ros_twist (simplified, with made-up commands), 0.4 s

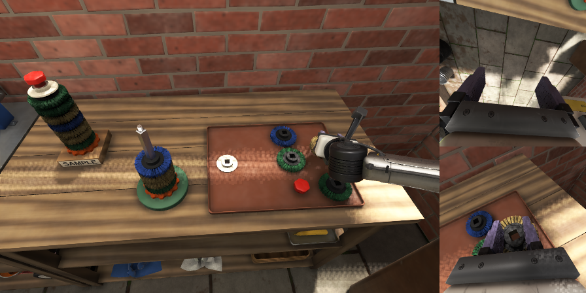R 642 -354 104, 81 -30 -50, -34 -94 0, 37. L 330 400 345, 0 0 -100, 0 -100 0, 94. Camera 237 -5 580, 64 -4 -77, -6 -100 0

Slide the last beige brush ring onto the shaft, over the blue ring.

right_twist: {linear: {x: -0.018, y: 0.144, z: 0.181}, angular: {x: 0.00, y: 0.00, z: 0.30}}
right_gripper: {position: 0.000}
left_twist: {linear: {x: 0.000, y: 0.000, z: 0.000}, angular: {x: 0.00, y: 0.00, z: 0.00}}
left_gripper: {position: 0.094}
